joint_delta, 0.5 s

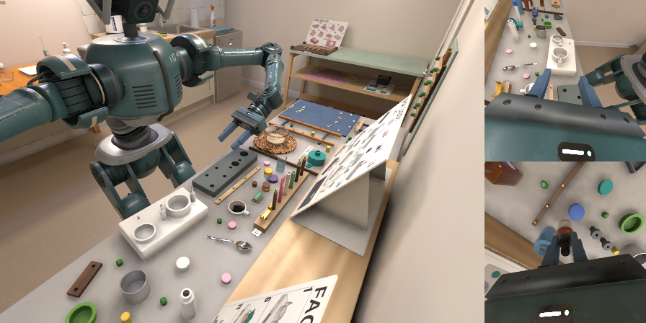R joints 103 66 -122 55 -73 77 -71, 469 -596 106, 0 1 -100, -83 55 0, 22. L joints 92 59 -105 120 -35 42 102, 338 57 195, -21 -85 -48, -97 26 -3, 54. Torso joints 362. Base. Camera 738 -477 605, -44 68 -59, 82 57 4

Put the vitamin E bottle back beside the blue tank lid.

R477497502496506480497478 B500500500
